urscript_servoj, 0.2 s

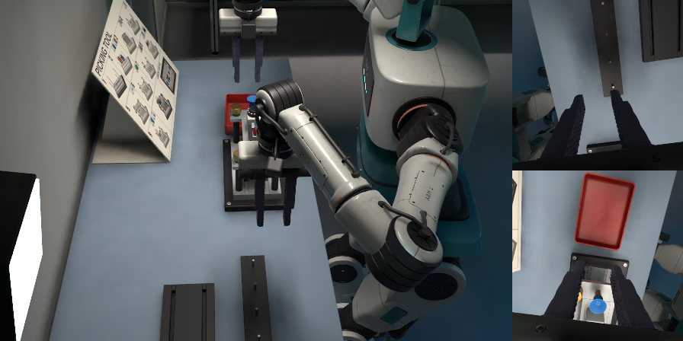R joints 110 39 -88 106 109 -99 -29, 412 -147 187, 0 1 -100, -99 -14 0, 38. L joints 117 76 -90 126 111 -106 -29, 320 320 179, 0 0 -100, 99 14 0, 38. Torso joints 329. Base. Camera 301 1118 981, 5 -76 -65, -100 -8 2
servoj([1.9219, 0.6758, -1.5390, 1.8525, 1.9086, -1.7213, -0.5010]) # right
rq_move(180) # right
servoj([2.0341, 1.3319, -1.5709, 2.2029, 1.9347, -1.8586, -0.5059]) # left
rq_move(180) # left
set_torso([0.329])
set_base([0.000, 0.000, 0.0000])

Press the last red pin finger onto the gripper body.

servoj([1.8805, 0.8087, -1.5465, 1.8693, 1.8520, -1.7385, -0.6217]) # right
servoj([2.0335, 1.3312, -1.5715, 2.2034, 1.9338, -1.8590, -0.5053]) # left
set_base([0.000, 0.000, 0.0001])
